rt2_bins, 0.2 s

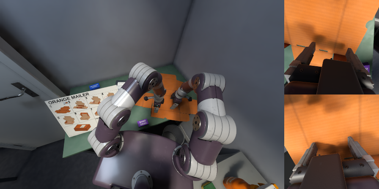R 479 -157 797, -1 18 -98, 100 2 0, 94. L 410 -24 820, 8 -1 -100, -100 -4 -8, 94. Base. Head 12 54. Camera 9 15 1517, 57 12 -81, 20 -98 0

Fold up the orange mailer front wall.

0 128 128 128 128 128 128 0 102 139 127 128 128 128 0 128 128 128 128 128
